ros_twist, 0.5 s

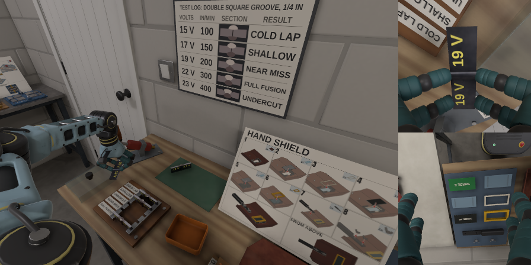R 275 -385 1116, 0 0 -100, 0 100 0, 112, tips 19 -66 131, 19 66 131, -19 66 131, -19 -66 131. L 339 658 875, 1 -1 -100, -65 76 -1, 22, tips 19 17 108, 19 -21 108, -19 -19 109, -19 18 108. Base. Head 40 33. Camera 120 59 1409, 64 54 -55, 64 -77 0

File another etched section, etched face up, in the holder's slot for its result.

right_twist: {linear: {x: 0.000, y: 0.001, z: 0.000}, angular: {x: 0.00, y: 0.00, z: 0.00}}
right_gripper: {position: 0.112}
right_thumb: {thumb_x: 0.000, thumb_y: 0.000, thumb_z: 0.000}
right_index: {index_x: 0.000, index_y: 0.000, index_z: 0.000}
right_middle: {middle_x: 0.000, middle_y: 0.000, middle_z: 0.000}
right_ring: {ring_x: 0.000, ring_y: 0.000, ring_z: 0.000}
left_twist: {linear: {x: -0.026, y: 0.051, z: -0.033}, angular: {x: 0.00, y: 0.01, z: 0.10}}
left_gripper: {position: 0.007}
left_thumb: {thumb_x: 0.000, thumb_y: 0.000, thumb_z: 0.000}
left_index: {index_x: 0.000, index_y: 0.000, index_z: 0.000}
left_middle: {middle_x: 0.000, middle_y: 0.000, middle_z: 0.000}
left_ring: {ring_x: 0.000, ring_y: 0.000, ring_z: 0.000}
cmd_vel: {linear: {x: 0.000, y: 0.000}, angular: {z: 0.000}}
head: {pan: 0.00, tilt: 0.00}
